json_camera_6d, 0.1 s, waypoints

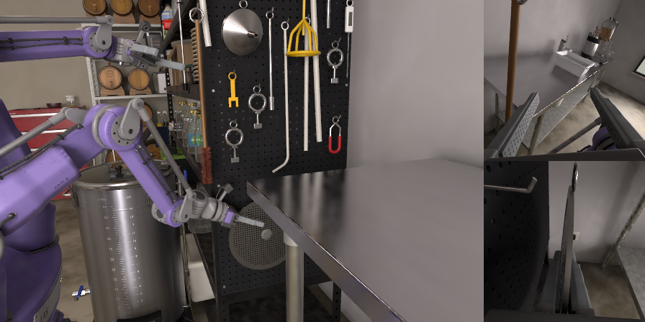R 60 212 1110, 88 32 36, 31 21 -93, 7. L -194 -265 850, 72 32 -62, -59 -19 -78, 80. Camera 767, -4 -97 -23
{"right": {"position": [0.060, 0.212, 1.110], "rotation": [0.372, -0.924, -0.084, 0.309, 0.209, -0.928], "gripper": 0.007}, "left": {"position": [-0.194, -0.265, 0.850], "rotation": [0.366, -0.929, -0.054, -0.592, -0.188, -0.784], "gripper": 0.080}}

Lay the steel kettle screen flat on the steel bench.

{"right": {"position": [0.068, 0.204, 1.093], "rotation": [0.360, -0.929, -0.091, 0.317, 0.213, -0.924], "gripper": 0.000}, "left": {"position": [-0.194, -0.265, 0.850], "rotation": [0.366, -0.929, -0.054, -0.592, -0.187, -0.784], "gripper": 0.080}}
